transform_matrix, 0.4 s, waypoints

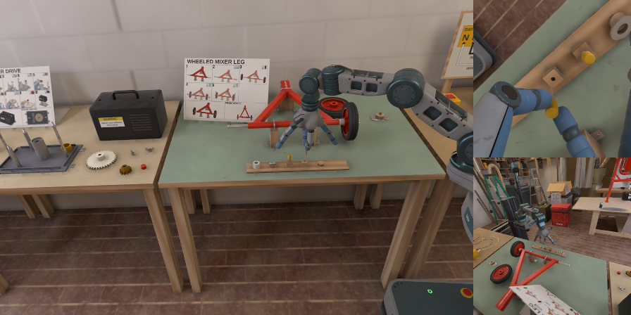R 639 -330 108, 0 -1 -100, 13 -99 1, 8, tips 0 -13 157, 108 0 150, 0 14 157, -107 0 151. Base. Camera 756 777 875, 11 -79 -60, -99 -9 -6
matrix: 0.992 0.125 0.004 0.639 0.125 -0.992 -0.008 -0.330 0.003 0.008 -1.000 0.108; gripper: 0.008; thumb: 0.000 -0.013 0.157; index: 0.108 0.000 0.150; middle: 0.000 0.014 0.157; ring: -0.107 0.000 0.151
base: 0.000 0.000 0.000

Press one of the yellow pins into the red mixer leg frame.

matrix: 0.711 0.703 0.013 0.573 0.703 -0.710 -0.051 -0.354 -0.027 0.046 -0.999 0.163; gripper: 0.000; thumb: 0.000 0.004 0.147; index: 0.098 0.000 0.155; middle: 0.000 -0.013 0.139; ring: -0.100 0.000 0.155
